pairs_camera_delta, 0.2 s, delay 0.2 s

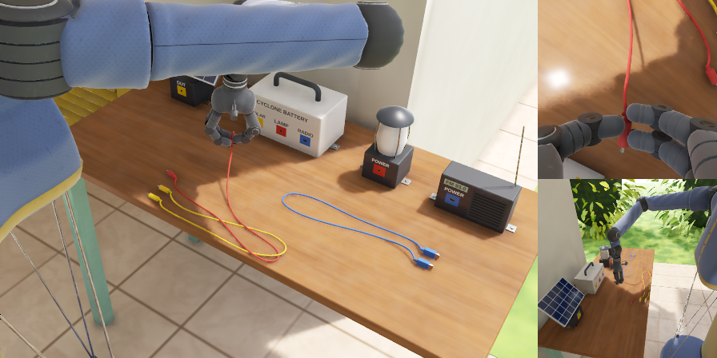R -101 -101 1674, -9 74 67, -100 -8 -5, 1, tips 0 -14 160, 15 8 163, -15 11 160. Base. Camera 1068, 2 -77 -63

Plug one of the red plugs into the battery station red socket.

position x=+74 y=-2 z=+49 rotation rx=-0.9 ry=+20.6 rz=+12.9 grip=-1 thumb thumb_x=+0 thumb_y=+26 thumb_z=-20 index index_x=+0 index_y=-25 index_z=-18 middle middle_x=+0 middle_y=-21 middle_z=-13 | base forward=+0 left=+0 turn_left=+0.0
